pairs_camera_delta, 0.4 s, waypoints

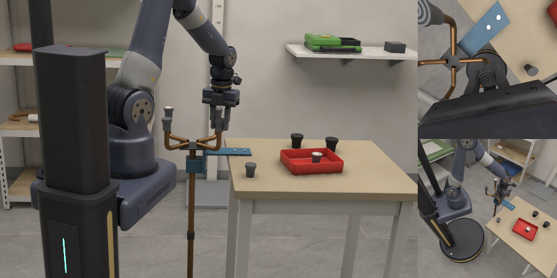R 35 -43 1556, -4 95 32, 93 15 -34, 33. Base. Camera 592, 3 -94 -33

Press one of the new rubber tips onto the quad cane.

position x=-1 y=+10 z=+3 grip=-10 | base forward=+0 left=+0 turn_left=+0.0
